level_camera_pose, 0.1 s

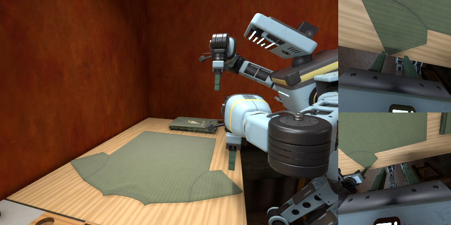R 230 82 933, -1 100 0, 30 0 95, 48. L 227 328 647, 0 100 0, 31 0 95, 48. Base. Camera 427, 0 21 98, 100 -1 0
R558520483499600500530500595048 L557582412500600500531500595048 B500500500

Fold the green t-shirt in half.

R559528492500600500530500595048 L557584412501600499531500595048
